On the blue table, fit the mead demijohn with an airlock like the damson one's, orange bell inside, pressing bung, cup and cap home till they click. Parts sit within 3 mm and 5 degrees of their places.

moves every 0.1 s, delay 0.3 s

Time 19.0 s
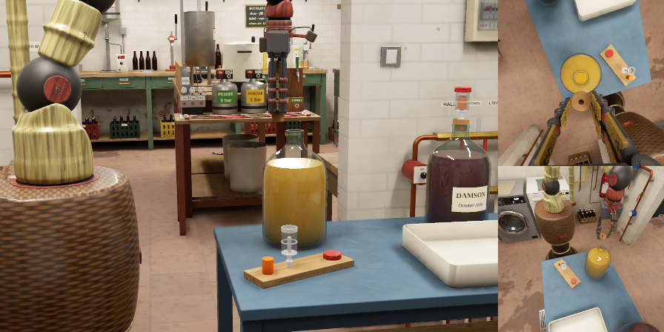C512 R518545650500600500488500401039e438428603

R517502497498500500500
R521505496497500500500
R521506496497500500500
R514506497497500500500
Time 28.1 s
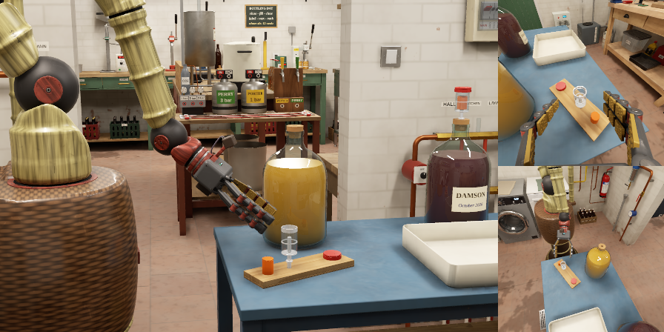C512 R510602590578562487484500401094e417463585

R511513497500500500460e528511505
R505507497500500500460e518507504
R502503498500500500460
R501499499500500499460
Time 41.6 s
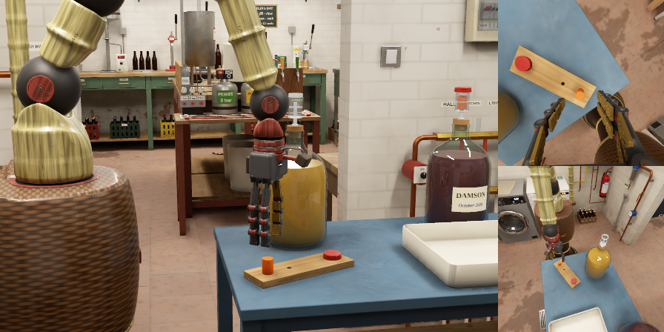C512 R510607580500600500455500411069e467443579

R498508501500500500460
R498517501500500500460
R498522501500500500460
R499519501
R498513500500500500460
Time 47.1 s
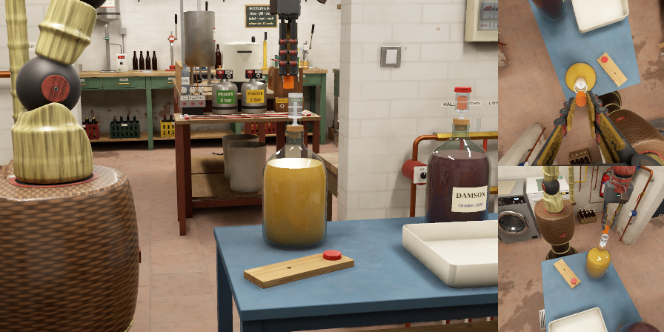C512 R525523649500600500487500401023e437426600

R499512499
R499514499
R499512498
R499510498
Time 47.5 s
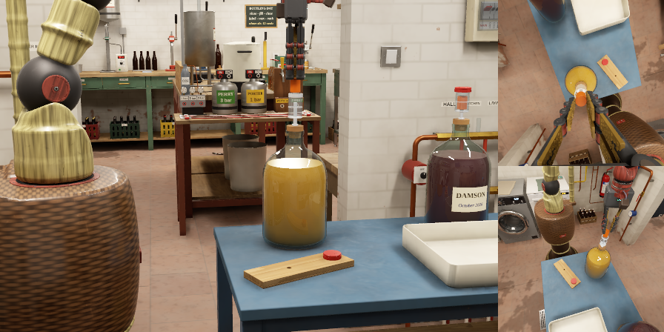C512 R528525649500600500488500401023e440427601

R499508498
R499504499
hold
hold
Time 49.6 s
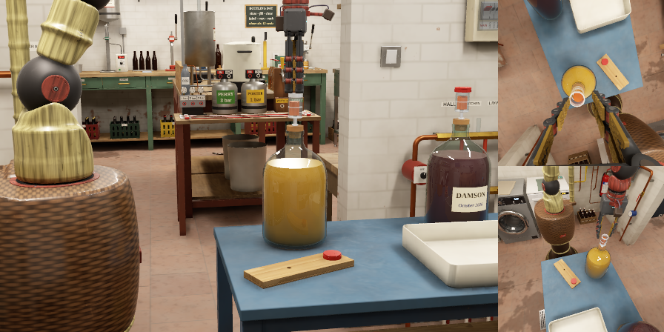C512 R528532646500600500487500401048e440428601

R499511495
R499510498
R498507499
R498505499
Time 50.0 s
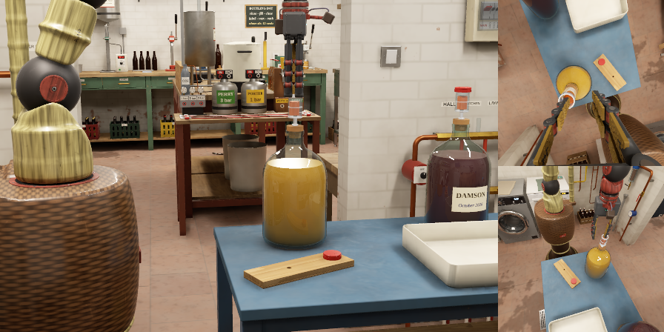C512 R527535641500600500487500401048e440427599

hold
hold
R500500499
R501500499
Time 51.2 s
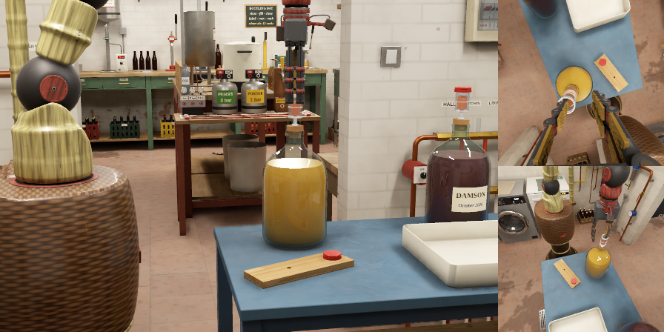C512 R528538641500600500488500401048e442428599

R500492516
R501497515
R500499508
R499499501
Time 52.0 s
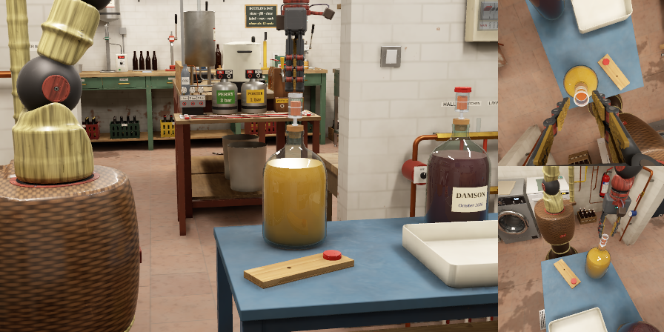C512 R528532649500600500488500401048e441429602

R500476498
R501462494
R504458487
R511473473500501500500
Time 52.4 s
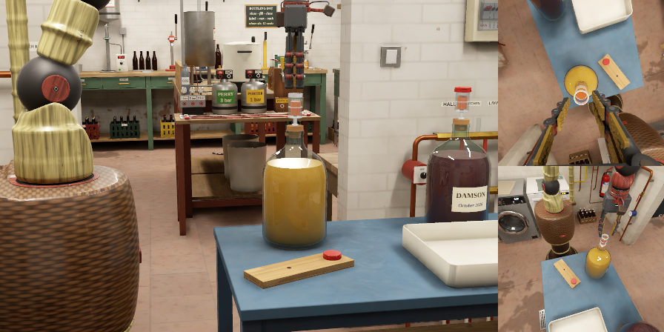C512 R528529649500600500488500401048e441428602

R516498461500502500500
R517521458500502501500
R515533461500502500500
R513538465499503500500
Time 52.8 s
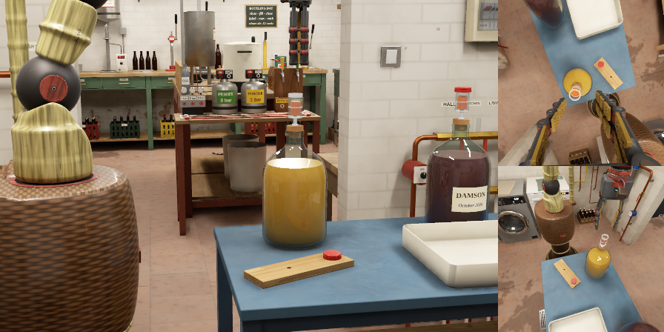C512 R531516641500600500486500401067e438426598

R511540467499503499500
R511543470499503499500
R509545472500504499500
R509546475500504500500
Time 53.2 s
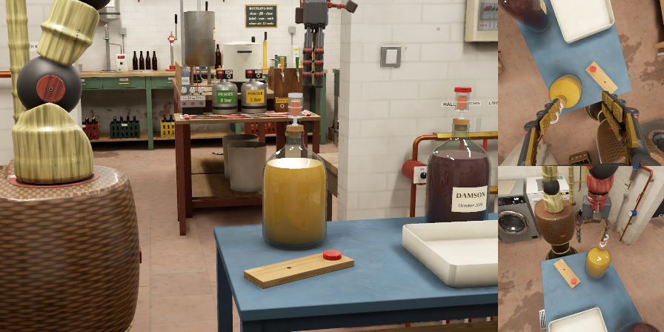C512 R539531625499600500483500402088e444428594

R508547477500503500500
R507549480499503499500
R505550483499504499500
R503551486500504499500
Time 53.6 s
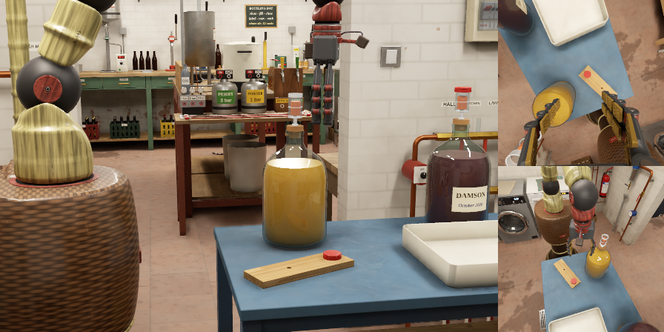C512 R543551614499600501478500403088e452433592

R503551488500503499500
R502552490500503499500
R502552492500503499500
R500552494500503499500
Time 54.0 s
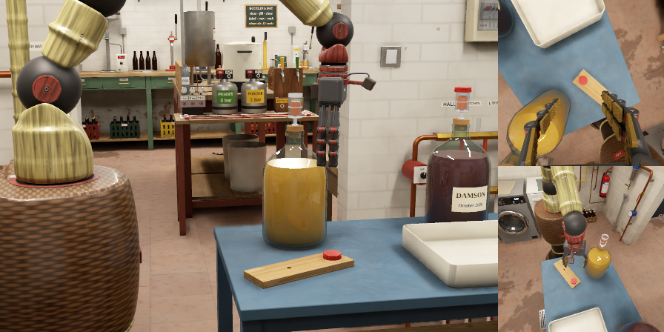C512 R546573607499600500473500404088e463440591

R500551496
R499546498500501499500
R499538499500501499500
R499528500
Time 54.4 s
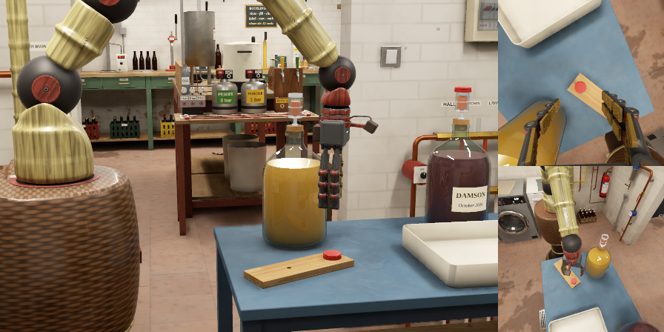C512 R548596604499600500469500405088e474451591

R498518500
R498508500
hold
Re509502503
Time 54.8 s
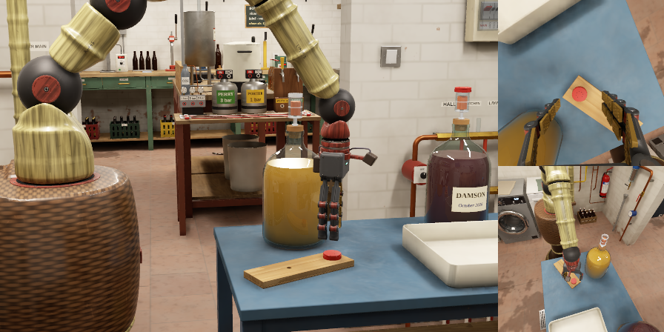C512 R548612604500600500468500405088e482461593

Re509502502
Re509502503
Re508503503
hold
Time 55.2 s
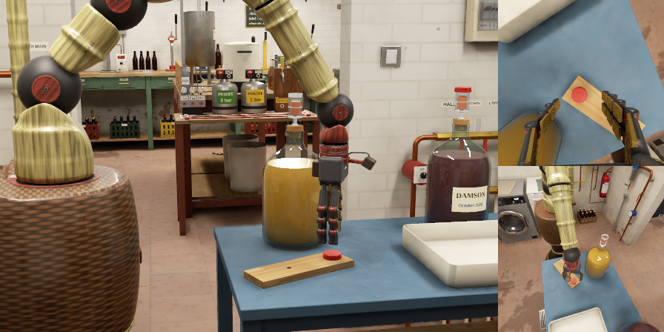C512 R548613604500600500468500405088e483463593

hold
R499508500500500500460
R499517502500500500460
R499522502500500500460
R500519501
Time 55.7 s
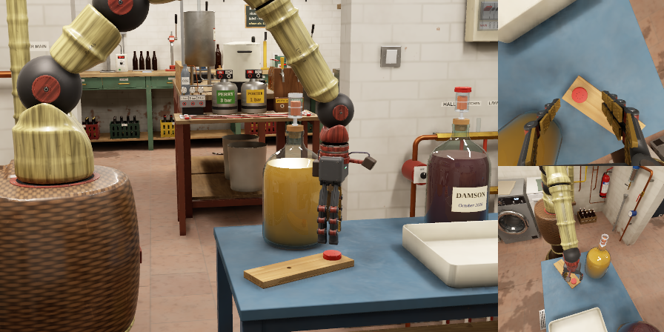C512 R548613604500600500468500405088e484462593

R499513500500500500460
R500505500500500499460
R499500499500500499460
R498499499
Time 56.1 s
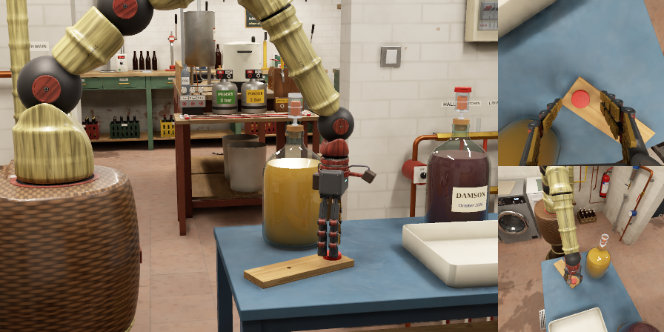C512 R548622605499600500468500405078e488468594

hold
hold
hold
hold
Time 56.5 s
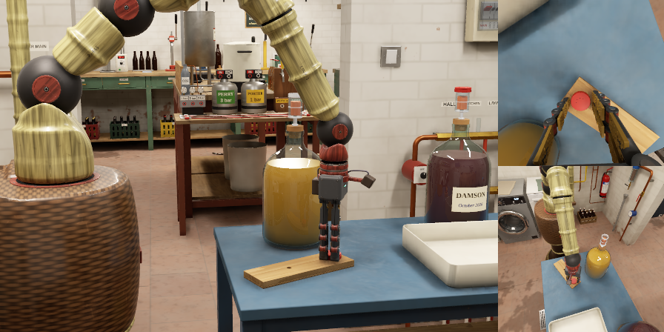C512 R548624605500600500468500405044e488470594

hold
hold
R499499500
hold
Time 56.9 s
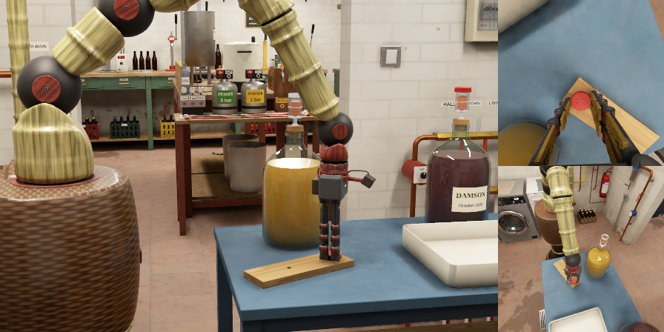C512 R548624605500600500468500405040e488470594

hold
R499492500
R499484500
R500473500
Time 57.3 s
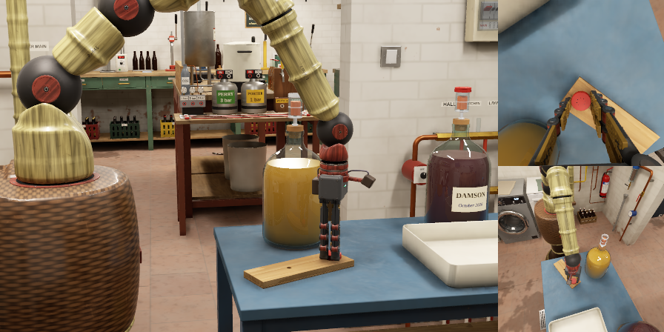C512 R548624605500600500468500405039e488470594

R500464500
R499455500
R499449500
R499446501500499501500
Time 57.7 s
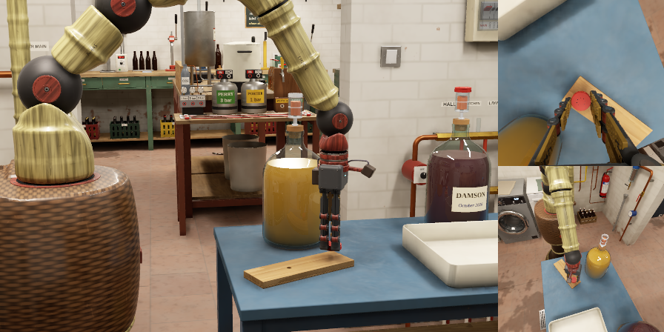C512 R548616605501600500468500405039e486465594

R498446502500498501500
R498446503500498501500
R498445504500497501500
R497446505500497501500
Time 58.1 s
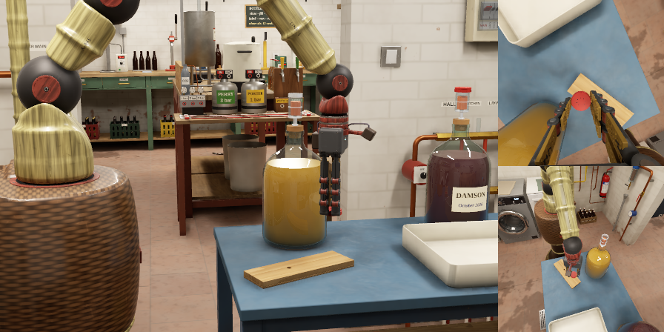C512 R547595605501600500469500405039e476453592

R496446506500497500500
R494447508500497500500
R493446510500497501500
R492447512500496501500
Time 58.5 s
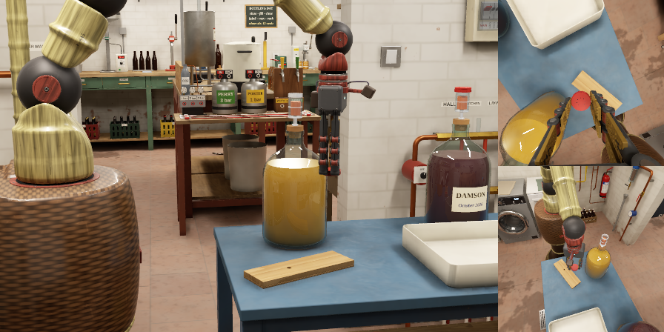C512 R546572607500600500472500404039e465442591

R491449515500496500500
R488451518500497500500
R485454522500497501500
R482458526501496501500
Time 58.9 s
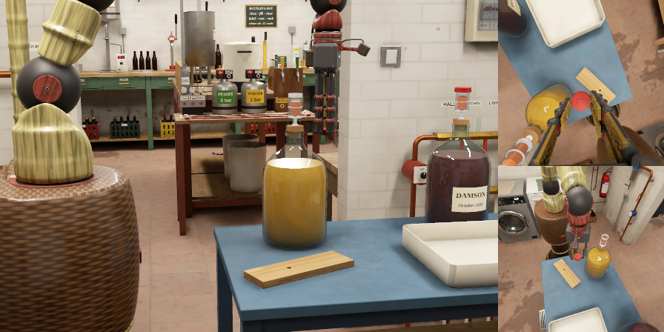C512 R543550612500600500478500403039e453434591

R479462530501496501500
R477467534500497500500
R475472537500498500500
R473480540500498501500
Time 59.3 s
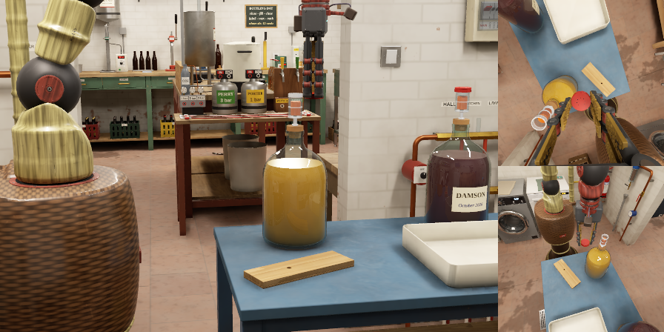C512 R536531623500600500483500402039e443428592

R473489539501498501500
R477503533
R482514524501499500500
R488518515
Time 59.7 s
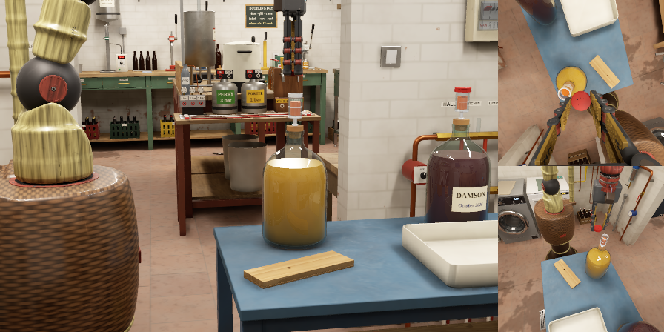C512 R525521640500600499486499401039e435425595

R493514508
R497507502
hold
hold
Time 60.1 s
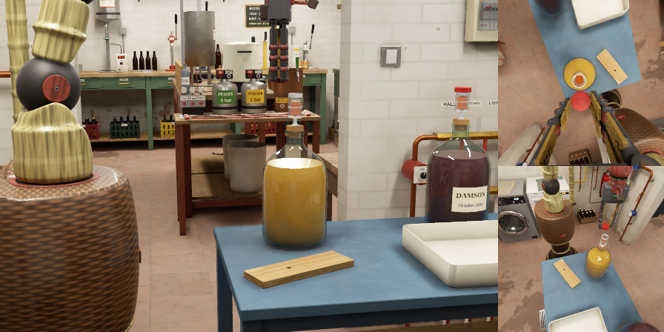C512 R518527650500600500487500401039e433425599

hold
hold
hold
hold
R499498498
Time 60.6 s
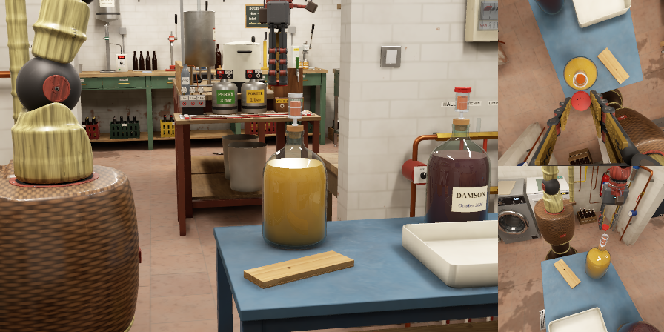C512 R518528650500600500487500401039e433425599

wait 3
R508500497
R517501496
R522503495
R520505496
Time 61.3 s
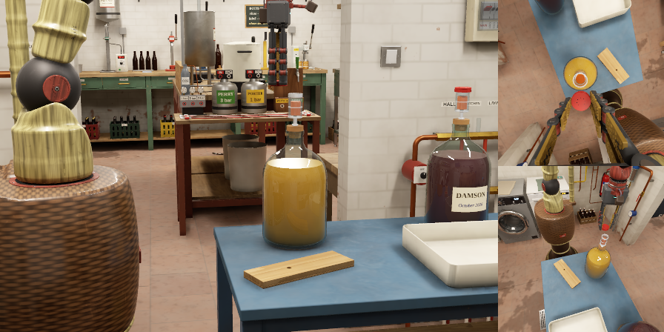C512 R518528650500600500487500401039e433425599

R513504497
R505503497
R500502497
R499503498
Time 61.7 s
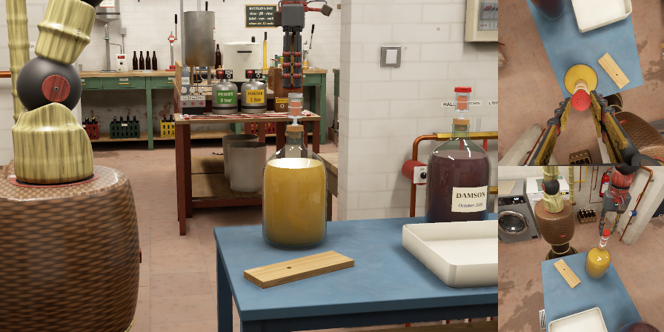C512 R527530649500600500487500401039e439428601

hold
hold
hold
hold
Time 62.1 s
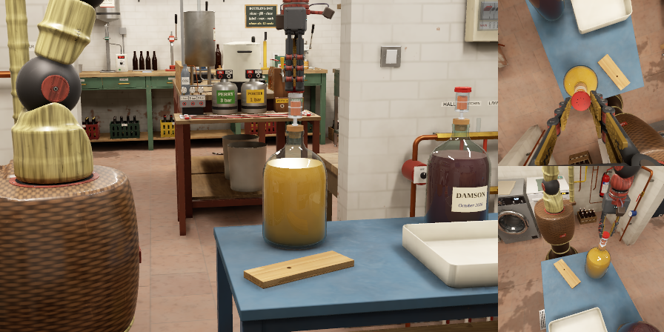C512 R528532648500600500487500401039e441429602

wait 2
R499499499
R499500499
R499501499
R499502498
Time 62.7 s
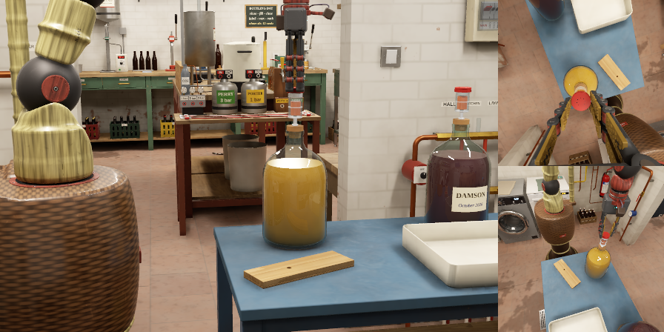C512 R528532649500600500487500401039e441429602

R499503498
R499503498
hold
hold
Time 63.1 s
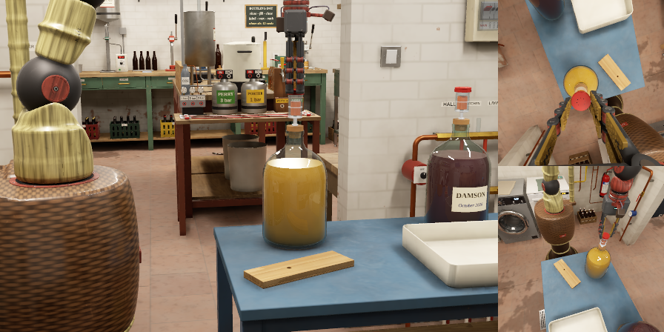C512 R528533649500600500487500401039e441429602

hold
R499503499
R499508499
R499513499
R499517498
hold
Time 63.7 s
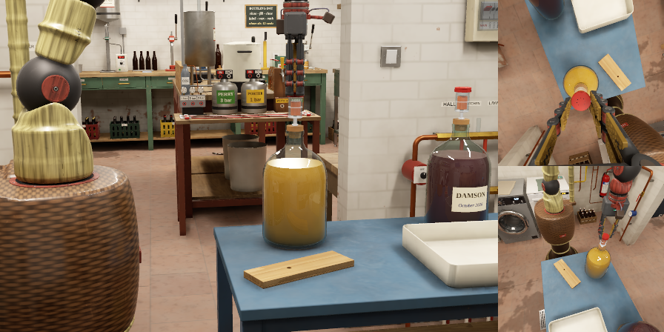C512 R528534649500600500487500401039e442429602

hold
R499512498
R499506498
R499502498
